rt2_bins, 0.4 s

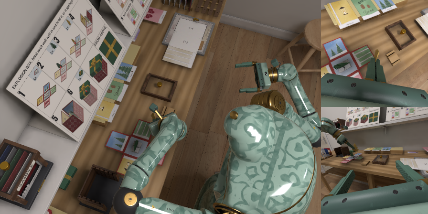R 249 -402 942, 88 48 -7, 48 -87 12, 110. L 494 -60 933, 48 -35 -81, -59 -81 0, 1. Base. Camera 272 429 2077, 18 -43 -88, -91 -42 2

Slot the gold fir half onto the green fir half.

0 128 128 128 128 128 128 0 137 161 136 128 128 187 254 128 128 128
